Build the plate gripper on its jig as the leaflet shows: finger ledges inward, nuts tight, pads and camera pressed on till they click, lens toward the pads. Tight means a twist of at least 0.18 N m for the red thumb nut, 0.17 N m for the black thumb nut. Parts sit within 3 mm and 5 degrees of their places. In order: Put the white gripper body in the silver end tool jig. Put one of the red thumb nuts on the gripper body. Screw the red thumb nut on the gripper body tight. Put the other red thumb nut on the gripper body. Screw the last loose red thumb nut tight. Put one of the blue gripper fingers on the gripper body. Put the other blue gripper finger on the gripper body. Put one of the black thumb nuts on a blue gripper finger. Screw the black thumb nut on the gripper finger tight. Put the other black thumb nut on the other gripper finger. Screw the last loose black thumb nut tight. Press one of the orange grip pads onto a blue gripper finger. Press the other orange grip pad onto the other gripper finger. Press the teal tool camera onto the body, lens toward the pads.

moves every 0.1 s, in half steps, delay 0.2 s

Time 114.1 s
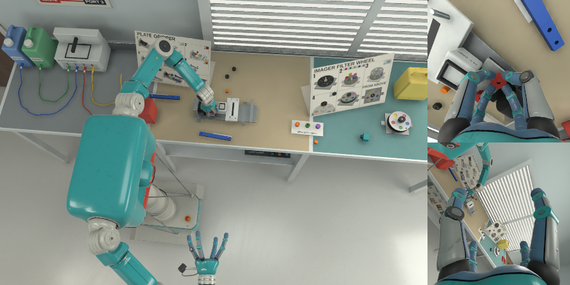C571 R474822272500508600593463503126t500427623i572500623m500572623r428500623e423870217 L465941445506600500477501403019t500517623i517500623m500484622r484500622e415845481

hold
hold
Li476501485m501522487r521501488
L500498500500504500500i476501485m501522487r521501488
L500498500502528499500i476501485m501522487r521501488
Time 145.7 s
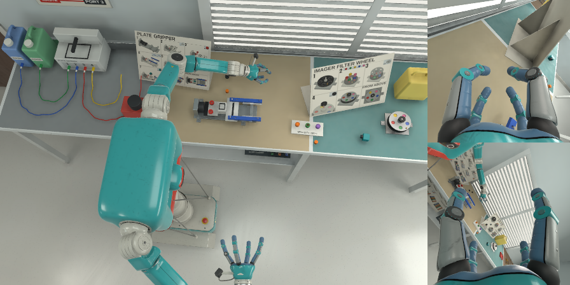C571 R504822269499508600593464503126t500427623i572500623m500572623r428500623e453870213 L541922489582556513557418492044t500528623i528500624m500471623r471500623e429867475

hold
L497500500498498501500t500499500i498500500m500502500r502500500 B500500500
L484508499486490508500t500497499i496500499m500504499r504500499
L470518500472482519500t500492497i489500496m500511496r511500496
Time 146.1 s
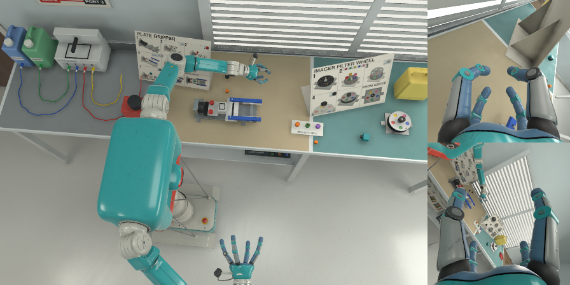C571 R504822269499508600593464503126t500427623i572500623m500572623r428500623e453870213 L540922489582556513557418492044t500528623i528500624m500471623r471500623e429867475

L454528502462472526500t500497499i496500499m500504499r504500499
L442536506456464531500t500495498i492500497m500508497r508500497
L429536519453456538500t500503502i505500502m500496502r496500502
L418532531455450544500i505500502r495500502
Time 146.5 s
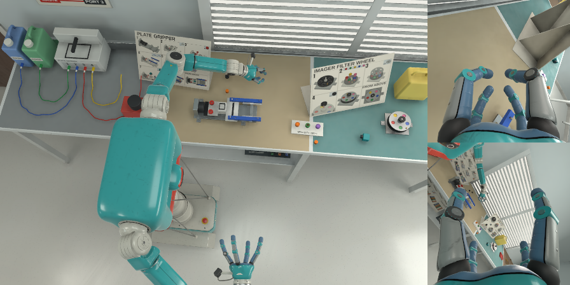C571 R504822269499508600593463503126t500427623i572500623m500572623r428500623e453870213 L532928489570570512568429520031t500523622i521500621m500478621r478500621e427865476

L409528539459446546500
L404522542465444547500
L407514543471446544500
L412508539477450542500
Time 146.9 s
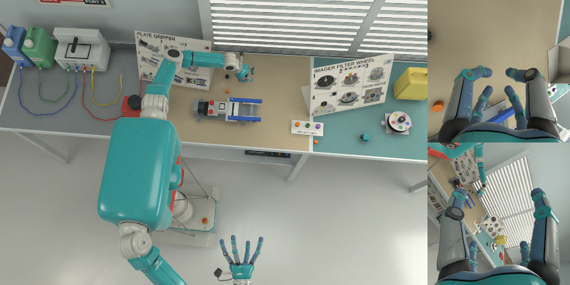C571 R504822269499508600593463503126t500427623i572500623m500572623r428500623e453870213 L513935496540591507568465565037t500525623i525500623m500475623r475500623e425860478

L425504534485456536500
L438504527491464532500
L451506522495474524500
L466506515496482515500
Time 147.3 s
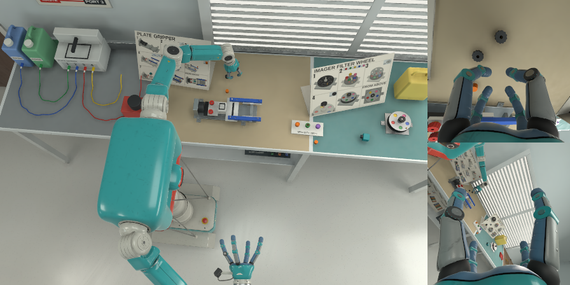C571 R504822269499508600593463503126t500427623i572500623m500572623r428500623e453870213 L495937504510599502545494589038t500525623i525500623m500474623r474500623e427857479

L483504508
L494500502500498503500
hold
hold
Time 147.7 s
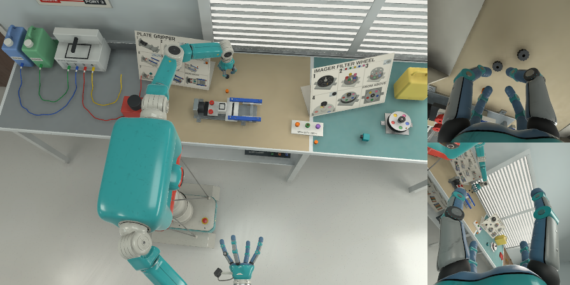C571 R504822269499508600593463503126t500427623i572500623m500572623r428500623e453870213 L488939506501600500535500594038t500525623i525500623m500474623r474500623e427858479

hold
L497512500
L496526501
L496536501
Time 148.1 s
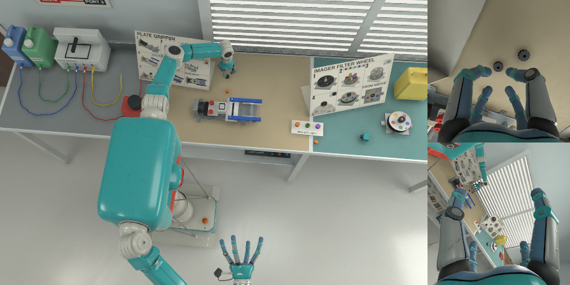C571 R504822269499508600593463503126t500427623i572500623m500572623r428500623e453870213 L488939506500600500535500594038t500525623i525500623m500474623r474500623e428858479

L498540501500500500500
L497538500
L497532500
L498522501
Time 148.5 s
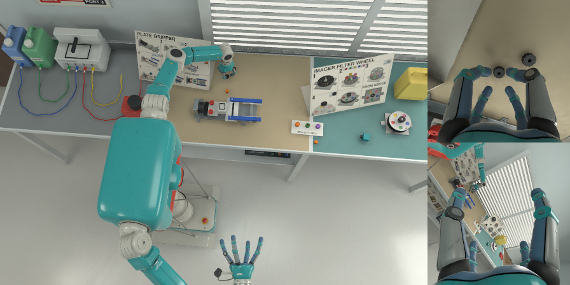C571 R504822269499508600593463503126t500427623i572500623m500572623r428500623e453870213 L488948506500600500535500594038t500525623i525500623m500474623r474500623e430864476

L500518500
L500508500
hold
hold
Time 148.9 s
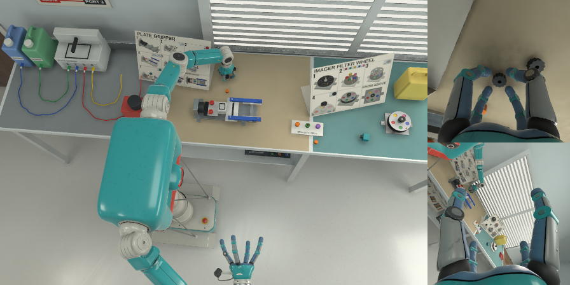C571 R504822269499508600593463503126t500427623i572500623m500572623r428500623e453870213 L488953506500600500535500594038t500525623i525500623m500474623r474500623e432866475

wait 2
L498496501t500494500i495500500m500505500r505500500
L498494501
Lt500494500i495500500m500505500r505500500
Lt500494500i495500500m500505500r505500500
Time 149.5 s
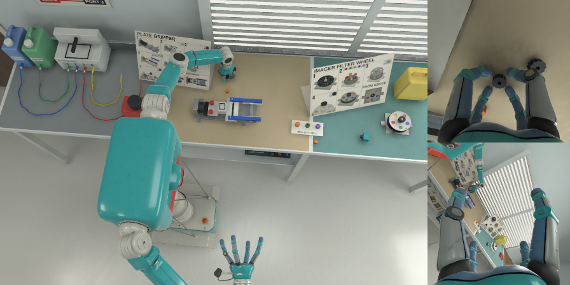C571 R504822269499508600593464503126t500427623i572500623m500572623r428500623e453870213 L488953506500600500535500594033t500523623i524500623m500476623r476500623e431866475

Lt500494500i495500500m500505500r505500500
Lt500494500i494500500m500505500r505500500
Lt500499500i494500500m500501500r501500500
Lt500497499i498500499m500503499r503500499
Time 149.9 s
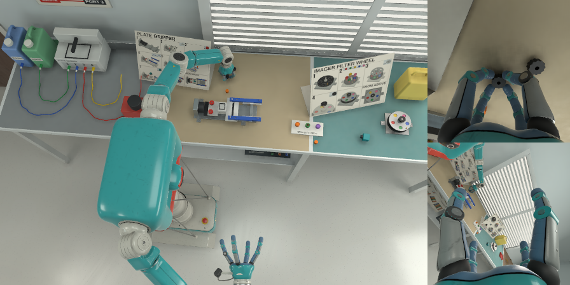C571 R504822269499508600593463503126t500427623i572500623m500572623r428500623e453870213 L488952506500600500535500594022t500516624i518500623m500481624r481500624e431866475

Lt500491495i489500494m500513494r512500494
Lt500485492i482500489m500521489r521500489
Lt500484491i479500488m500523487r523500487
Lm500523487
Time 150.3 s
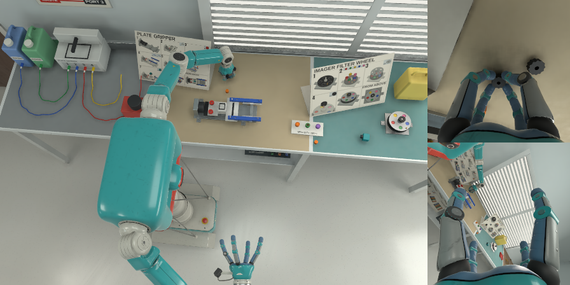C571 R504822269499508600593463503126t500427623i572500623m500572623r428500623e453870213 L488952506500600500535500594020t500515623i516500623m500482624r482500623e431866475

Lm500524486
Lt500485492i480500488r523500487
Lm500525486
Lt500484491i479500488m500525485r524500486
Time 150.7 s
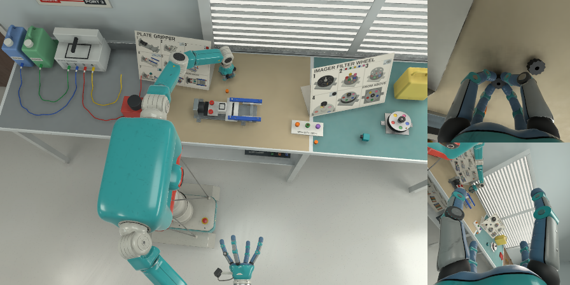C571 R504822269499508600593463503126t500427623i572500623m500572623r428500623e453870213 L488952506500600500535500594018t500514623i515500622m500482623r483500623e431866475

Lm499526485
L500494500i479500487r525500485
L502478499
L505460496504498499500
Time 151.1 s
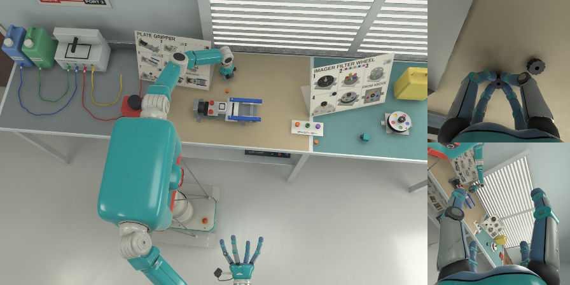C571 R504822269499508600593463503126t500427623i572500623m500572623r428500623e453870213 L488952506500600500535500594018t500513623i514500622m500482623r483500623e431866475

L514444489516490495500
L525434476529482488500
L527430460540476483500
L526428448545472476500i480499488m499526485r525499485e476456515
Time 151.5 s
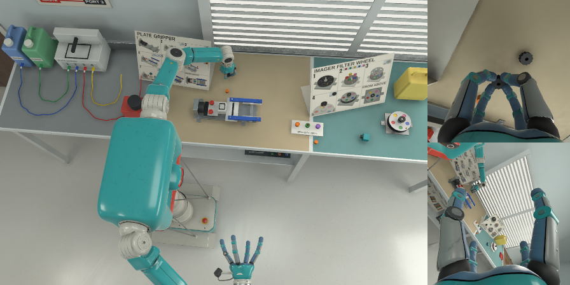C571 R504822269499508600593463503126t500427623i572500623m500572623r428500623e453870213 L491942504503599512528488595018t500513623i514500622m500482623r483500623e427858479

L524426429544468472500i480499488m499526485r525499485e488478507
L522422413543464467500i480499488m499526484r525499485
L514438399528466471500i480499488m498526484r525499485
L504462386507472480500i480499488m498526484r525499485
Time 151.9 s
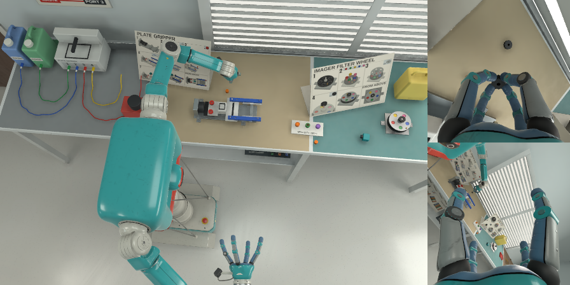C571 R504822269499508600593463503126t500427623i572500623m500572623r428500623e453870213 L497926490515588546502454589018t500513623i514500622m500482623r483500623e424852481

L494492382482478493500i480498488m498526484r525498485
L485516381465484504500i480498488m498526484r525498485
L480528384454490509500i480498488m498526484r525498485
L477530390451494515500i480498489m498526485r525498485
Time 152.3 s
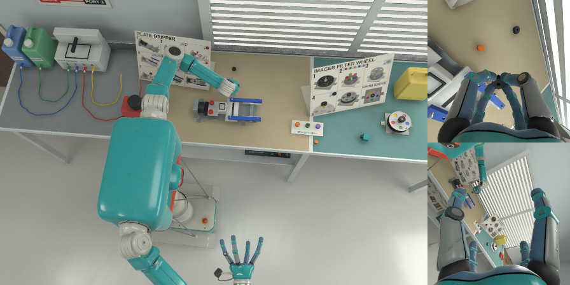C571 R504822269499508600593464503126t500427623i572500623m500572623r428500623e453870213 L497923465513590541483461590018t500513623i514500622m500482623r483500623e427861477

L479524403454496515500i481498489m498526484r525498485
L483520418460496513500t499485491i481498489m498526484r525498485
L488520441470498510500i481498489m497526485r525498485
L493518460479498506500i481498489m497526485r525498485
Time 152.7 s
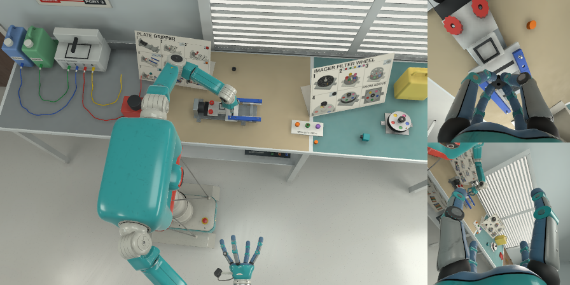C571 R504822269499508600593463503126t500427623i572500623m500572623r428500623e453870213 L492929443503600509481491598018t500513623i514500622m500482623r483500623e428871473

L496510478t499485492i481498489m497526485r525498485
L497502492496500501500t499485492i481497489m497526484r525498485
Lt499485492i481497489m497526484r525497485
Li481497489m497526484r525497485
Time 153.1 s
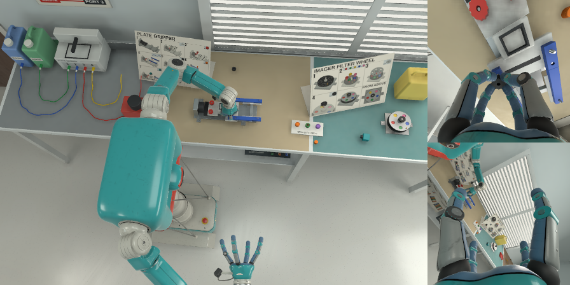C571 R504822269499508600593463503126t500427623i572500623m500572623r428500623e453870213 L491932437500600500480500598018t500513623i514500622m500482623r483500623e428874471

Lt499485491i481497489m497526484r525497484
Lt499485491i481497489m497526484r525497484
Lt499485491i481497489m497526484r525497484
Lt499485492i481497490m497526484r525497485
Lt499485492i481497490m497526484r525497485
L500500500t499486492i481497490m497527484r525497485
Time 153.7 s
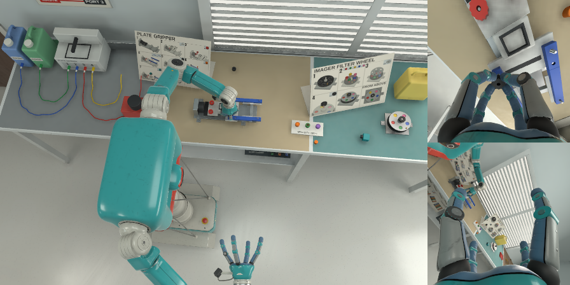C571 R504822269499508600593463503126t500427623i572500623m500572623r428500623e453870213 L491932437500600499480501598018t500513623i514500622m500482623r483500623e428874471

L502502499t499485492i481497489m497527484r525497485
L500502497t499485492i481497489m496527484r525497485
L499502498t499486492i481497489m496527484r525497485
L500504500t499486492i482497489m496527484r525497485
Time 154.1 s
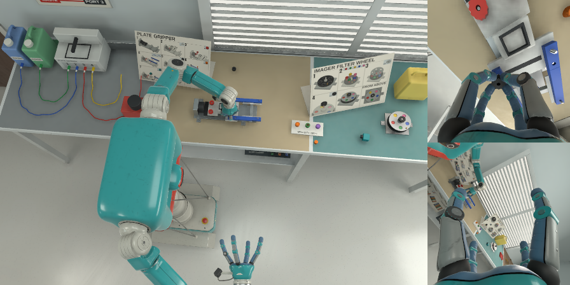C571 R504822269499508600593463503126t500427623i572500623m500572623r428500623e453870213 L492932437500600500480500598018t500513623i514500623m500482623r483500623e428874471

L500504500t499486491i482497489m496527483r526497484
L499502498t499486491i482497489m496527483r526497484
L497502500t499486492i482497489m496527483r526497484
L497504500t499486493i482496490m496527484r526497485
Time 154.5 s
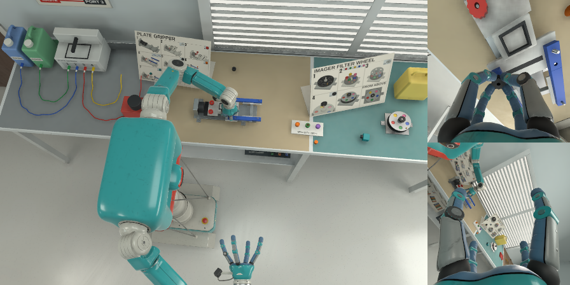C571 R504822269499508600593463503126t500427623i572500623m500572623r428500623e453870213 L492934437500600500480500598018t500513623i514500622m500482623r483500623e428875471

L498506501t499486493i482496490m496527484r526497485
L498508501t499486492i483496490m496527483r526497484
L498506501t499486492i483496490m496527483r526497484
L498504501t499486492i483496490m496527483r526497484
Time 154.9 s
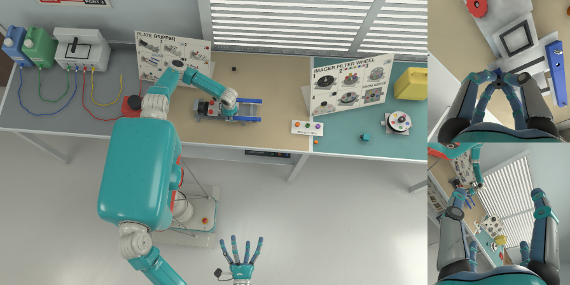C571 R504822269499508600593463503126t500427623i572500623m500572623r428500623e453870213 L492935437500600499480501598018t500513623i514500622m500482623r482500623e428875470

L498500501t499486492i483496490m496527483r526496484
Lt499486492i483496490m496527483r526496484
Lt499486492i483496490m496527483r526496484
L498500501501504502500t499486492i483496490m496527483r526496484
